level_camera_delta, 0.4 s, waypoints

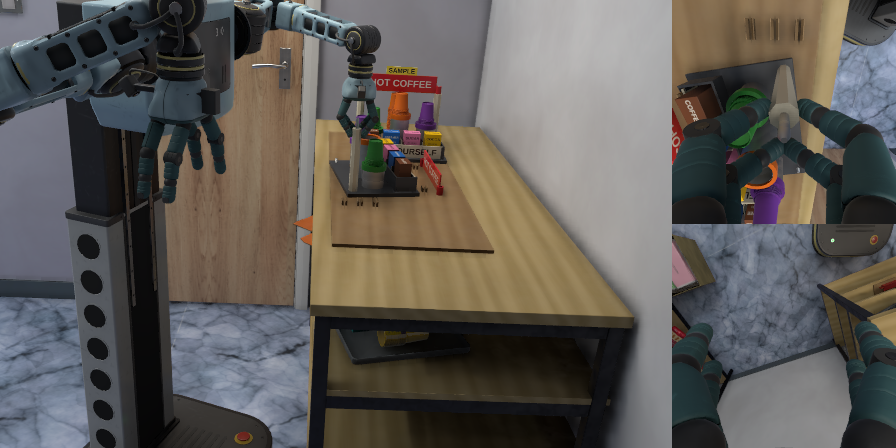R -188 310 885, 0 100 0, 35 0 94, 112, tips 19 -66 131, 19 66 131, -19 66 131, -19 -66 131. L 76 446 1677, 0 100 0, -100 0 -3, 17, tips 19 16 131, 19 -17 131, -19 -6 127, -19 5 127. Base. Camera 619, 2 39 92, 100 -6 0

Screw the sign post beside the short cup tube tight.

R501500500t500500500i500500500m500500500r500500500 L507500499500541500485t500483493i500526488m500512494r500488493 B500500500
